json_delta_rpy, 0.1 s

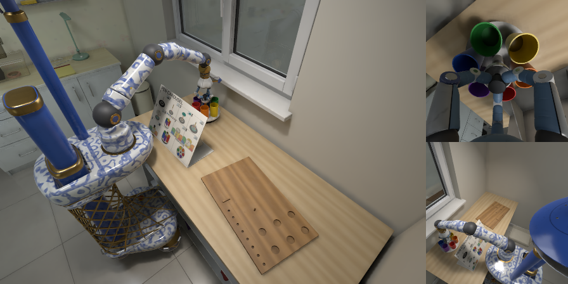R 656 100 883, 1 0 -100, -86 -51 -1, 23, tips 0 -19 131, 17 7 132, -18 12 132. Base. Camera -61 -865 1675, 45 55 -70, 78 -63 0

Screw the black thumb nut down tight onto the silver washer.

{"arm": {"rotation": {"roll": 0.0, "pitch": 0.0, "yaw": 2.5}, "thumb": {"thumb_x": 0.0, "thumb_y": -1.1, "thumb_z": 1.0}, "index": {"index_x": 2.1, "index_y": 0.0, "index_z": 0.1}, "middle": {"middle_x": -2.1, "middle_y": 0.0, "middle_z": 0.1}}}
